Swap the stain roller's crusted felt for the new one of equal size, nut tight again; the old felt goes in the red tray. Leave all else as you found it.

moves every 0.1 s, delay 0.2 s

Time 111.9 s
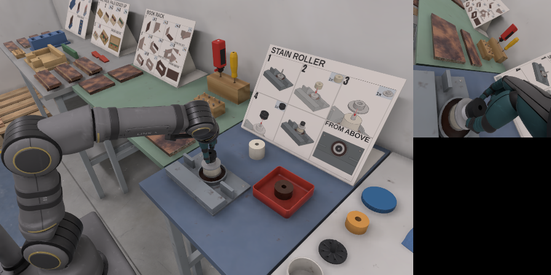C537 R490630410500600499513501599026t512513605i512565605m505537562e417571353

R500500499501429500500
R500500499500432501500
R501501498500450501500
hold
hold
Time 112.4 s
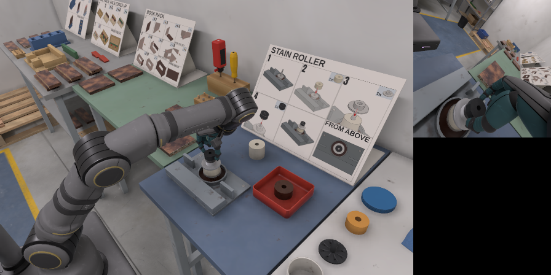C537 R490630410500600500419500558026t512513605i512565605m505537562e446587358

hold
hold
Rt500503499i500498500
R500499501t500506499i500496500
R500499501500503500500t500505500i500496500
R500499500500509500500t500504500i500496500
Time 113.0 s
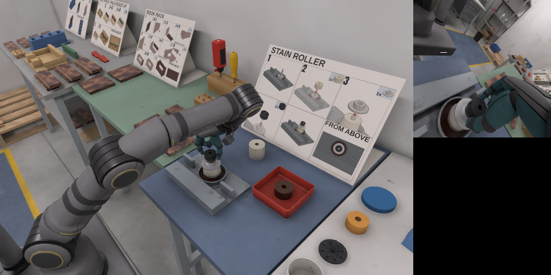C537 R490630410500600500414500551024t513514604i512564605m505537562e448589359

R500499500500527500500t500499500i500496500
R500500501500547500500i500496500
R500499500500562500500t501500500i500501500
R500500499500568500500t501508499i501495499m500500499
R501500499500570500500t501515498i501489498m501500497
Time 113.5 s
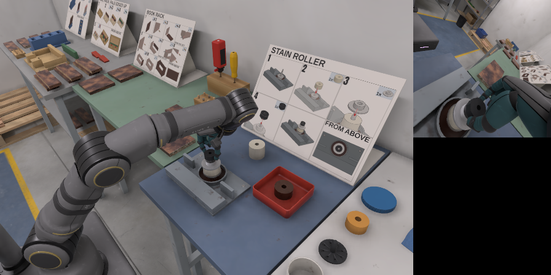C537 R490630410500600500444500583022t512515604i513560605m505537562e439581354

R501500499500570500500t503519496i502484496
R501500499500571500500m500500497
R500500499500570499500t504518496i502484496m500500497
R500499499500566499500
R500499500501561499500t503517496m500500497
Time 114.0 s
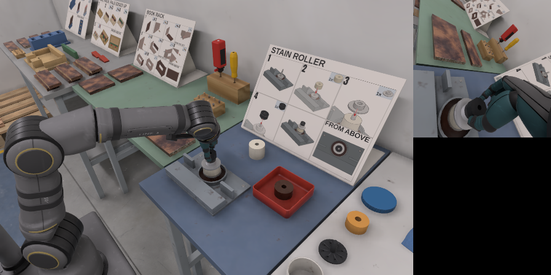C537 R490631410499600499532501595019t511517604i513560605m505537559e418571352

R500500500500557499500
R500500501500556499500
R500500501499557499500t502515496m500500498
R500500500499561499500
R501499500499566499500
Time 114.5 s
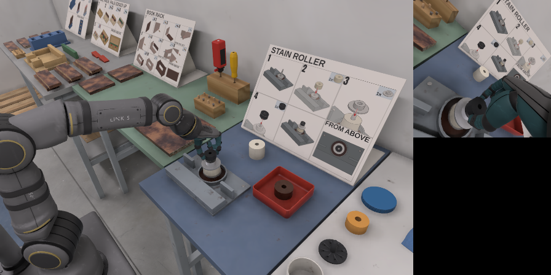C537 R490631410498600500596502529018t512519604i513561606m505537555e404569354

R501499500499569498500t503514497m500501498
R501499500499571498500
R501499500499571498500e563524525
R501499500499571499500i502481495
R500499500498571500500
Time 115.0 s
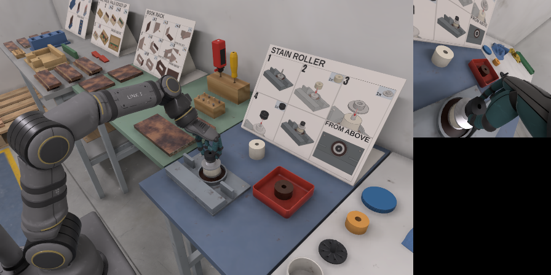C537 R490630410499600501577501437019t513518604i513561606m505538552e423574360

R500499500498567500500
R499499500498548500500
R499499500498526500500
R499499500499510501500
hold
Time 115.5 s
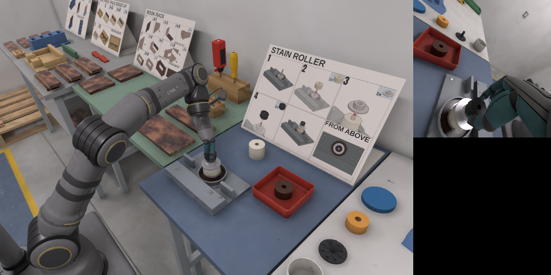C537 R490630410501600501510501401019t513518604i513560606m505538552e438585371

hold
Rt501514497i501485496
R500499500500499500500t500507499i500492499
R500499500500498500500t499500500i501500500
R500499500500485500500t500499500i501501500
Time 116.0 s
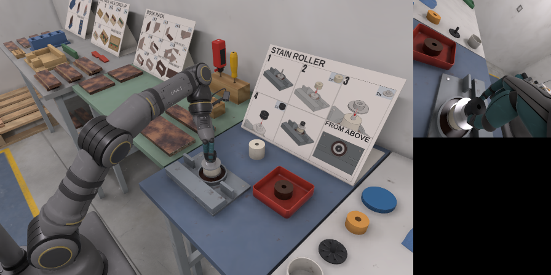C537 R490630409500600500505500400019t513518605i513560605m505538552e439587373

R501500500500464500500t500498500i500501500
R501500500501445500500t500498500i500501500
R501499500500434500500t500497500i500502500
R500499500500431500500t500496500i500503500
R500499500500430500500t500497500
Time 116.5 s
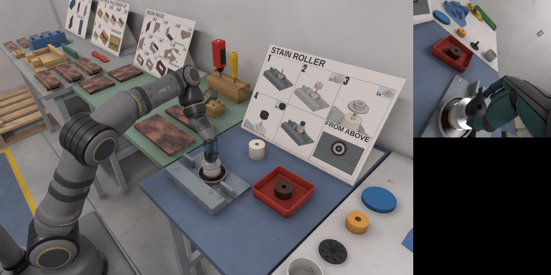C537 R491630410500600501555501416023t513515605i513563606m505538552e430578365

R500500500500430500500m500499503
R499500500500431500500m500499506
R500500500501433499500t500501500m500498506
R501499500501437499500m500499506
R503498500502441498500m500500504
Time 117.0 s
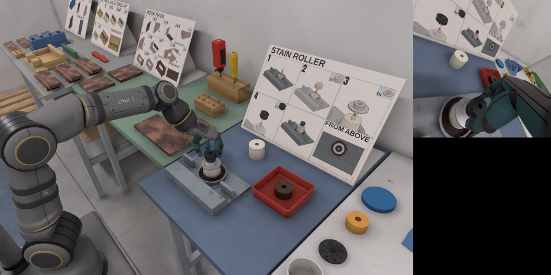C537 R490631410498600499600502492027t513512605i513565606m505537556e411570356

R503497500502443498500
R503498500501443498500
R502498501501441499500m500500501
R501499502501436499500
R501499501501432500500
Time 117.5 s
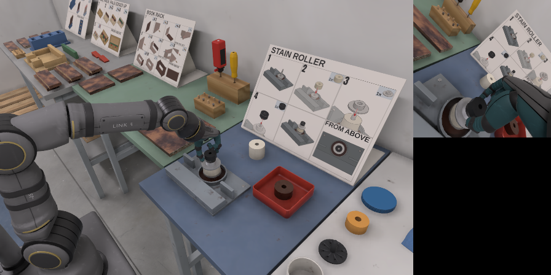C537 R490631410499600499572501570025t513513605i513566606m505536561e405569353

R501499501502429500500
R501499500502428500500e564523496
R500500500501428500500
R500500499501429500500
R500500499500430500500
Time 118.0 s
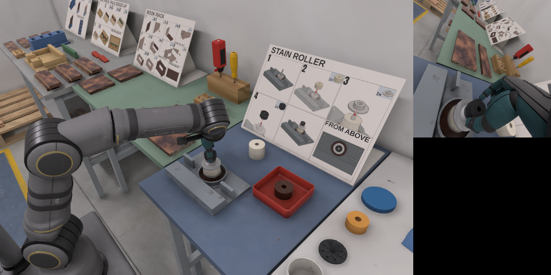C537 R490630410500600499481501598026t513513605i513566606m505536562e425573353

R500500498500440501500
R501501499500462501500
R500500499500482501500
hold
hold
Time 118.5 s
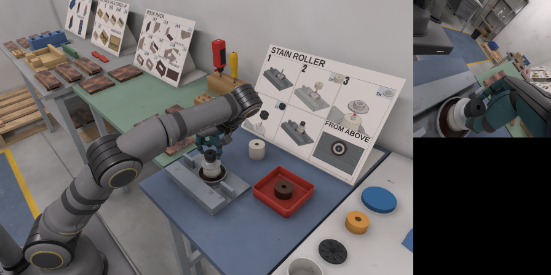C537 R490631410500600500414500551026t513513605i513566606m505536562e448589359

R500500500
Rt500503500i500497500
Rt500505500i500494500
R500500500500501500500t500505500
R500500500500503500500t499500500i500493500
R500500500500507500500i500493500
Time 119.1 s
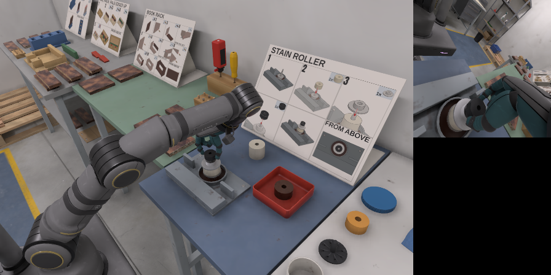C537 R490630410500600500413500550021t513516605i513561606m505536562e448590360

R500499500500525500500t500501499i500497499
R501499500500545499500t501509499i501493498
R501499500500561500500t502516497i501488496m500500498
R501499500500568500500t502520496i502484495m500500497
R501500500500571500500
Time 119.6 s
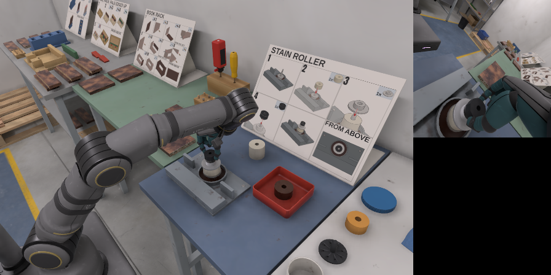C537 R490630410500600500434500575019t512516605i513558606m505536562e443585356

R501500499500571500500i502484495m500500497
R501500499500571500500m500500497
R501499499500570500500t504518496
R500499499500566499500m500500497
R500499499501562499500
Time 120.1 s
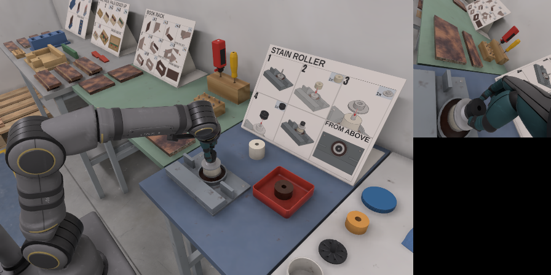C537 R490631410499600499530501596018t511517604i513558605m505536557e418571353

R500500500500558499500
R500500500500556499500t504516496m500501498
R500500500500557499500
R500500500499561499500
R500499500499565499500
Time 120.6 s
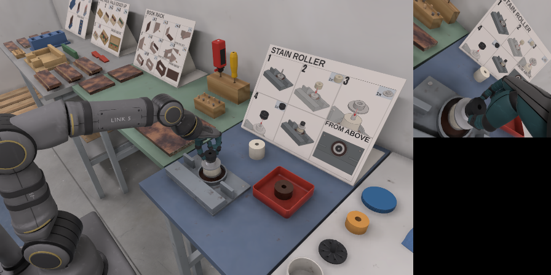C537 R490631410498600500595502530017t513519604i513559605m505537554e405569354

R501499500499569498500
R501499500499571498500
R501499501499572498500e563524525
R501499500498572499500
R501499500498571500500
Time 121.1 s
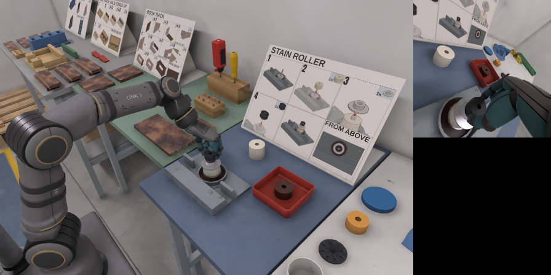C537 R490631409499600502579502438017t513519604i513559605m505537553e422574360

R500500500498568500500
R500500500498550500500
R500499500498529500500
R500499500
hold
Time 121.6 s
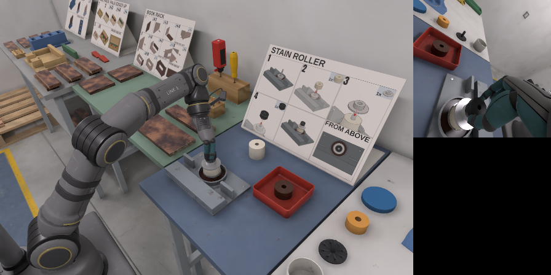C537 R490631409501600501510501401018t513518604i513559605m505537553e437585371

hold
hold
R501499500500498500500t501509499i501490498
R501499500500493500500t500501500i500499500
R501499500500475500500t500499500i500501500
R501500500500454501500t500499500i500501500
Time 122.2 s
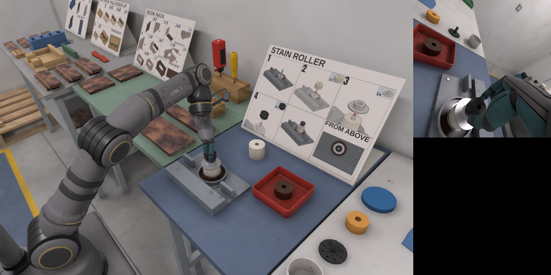C537 R490631409501600500506500400018t513518605i513559606m505537553e439586373

R500500500500438501500t500498500i500502500
R500499500500432500500t500497500i500502500
R500499500500430500500t500496500i501504500m500499503
R500500500500429500500t499496500m500499506
R499500500500430500500t500499500i500502500m500499506
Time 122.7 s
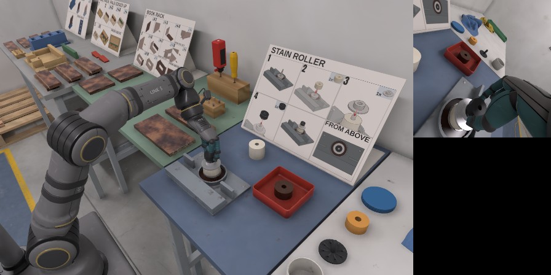C537 R491631410500600500562501422023t513515605i512563606m505537553e428577364

R499500500500431500500m500500505
R501499500501435499500t500501500m500500503
R502498500502439499500m500500502
R503498500502443499500m500500502
R503497500502444499500
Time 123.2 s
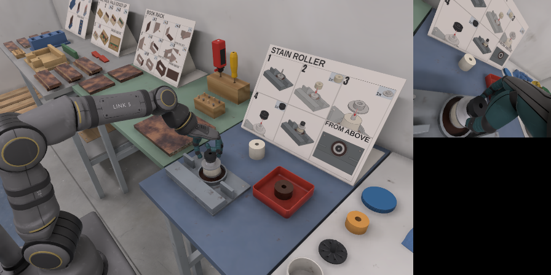C537 R490631410498600499598502520026t513513605i513566606m505536561e405569354

R503498501501443498500
R502498501501438499500
R501499502501434499500
R501499502502430500500e554512495
R501499501502429500500
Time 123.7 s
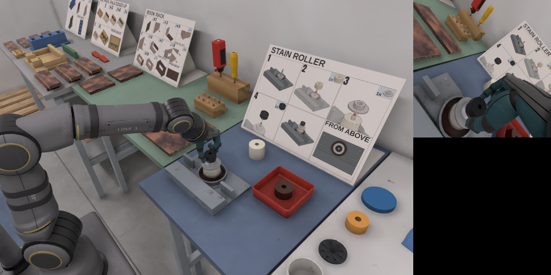C537 R490631410499600499559502581026t513513605i513566606m505536563e409570353

R501499500502428500500
R500500499501429500500
R500501499501429500500
R500501498500432500500
R500501498500450501500
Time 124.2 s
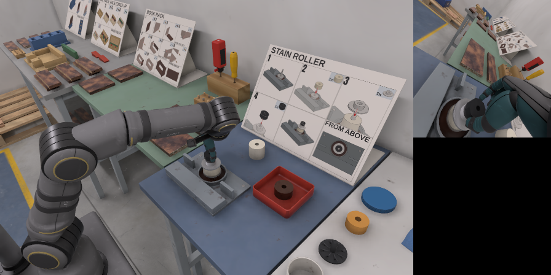C537 R490630410500600500452500588026t513513605i513566606m505536563e438581354

R500500499
hold
R500499500500497500500
hold
hold
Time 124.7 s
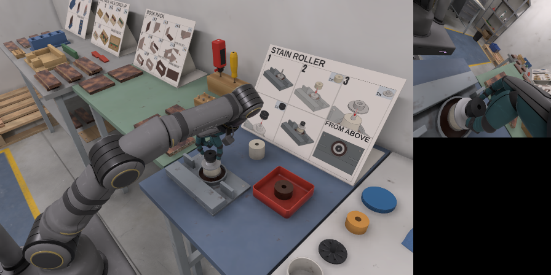C537 R490631410500600500414500551026t513513605i513566606m505536563e448590360

R500500500
Rt500505500i500494500
R500500500500501500500
R500500500500502500500t500505500i500494500
R500500500500504500500t499500500i500493500
R500499500500515500500t500502499i500496499
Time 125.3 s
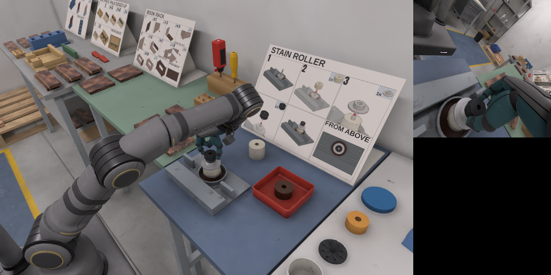C537 R490631410500600500413500550021t513516605i513561606m505536563e448590360

R500499500500536500500t501509498i501491498m500500499
R501500500500554500500t502516497i502487496m500500497
R501500499500565500500t502518496i502484495
R501499499500569500500t502518496m500500497
R500499499500571500500m500500497
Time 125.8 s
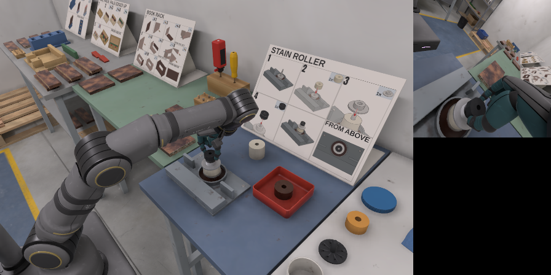C537 R490631410500600500435500576018t512517604i513558605m505536561e441583355

R500499499500571500500t503518496
R501500499500571500500t504518496m500500497
R501500499500569500500
R500499499500564499500
R500499500500560499500m500500498
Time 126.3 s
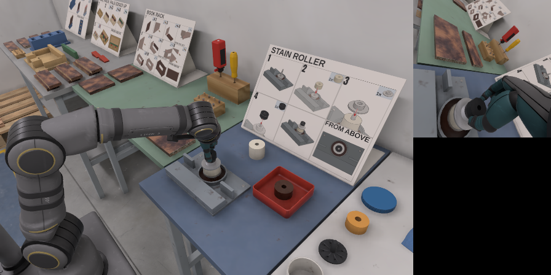C537 R491631410499600499530501595017t511518604i513558605m506536557e416571353

R499500500500556499500
R500500501500555499500
R500500501500556499500t503515496m500501498
R500500501500562499500
R501499500499567498500
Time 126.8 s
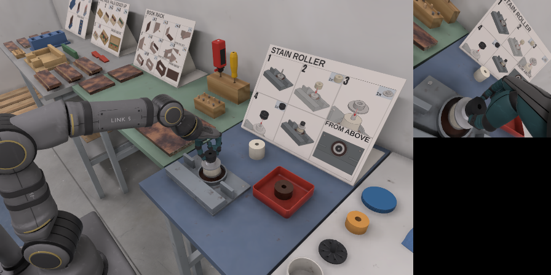C537 R490631409498600500595502531017t512519604i512559605m506536554e405569354

R501499500499570498500
R501499500499571498500e562519520
R501499500499571499500
R501499500498571499500
R500499500498571500500
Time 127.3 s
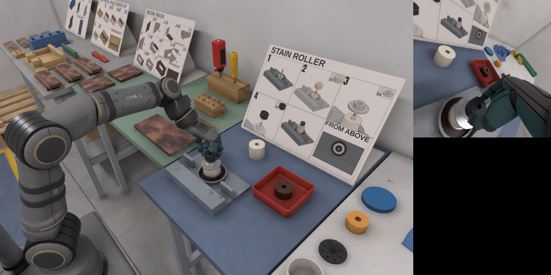C537 R490631409499600502580502440017t512519604i512559605m506537553e425574361

R500500500498563500500
R500500500498542500500
hold
R500499500
hold
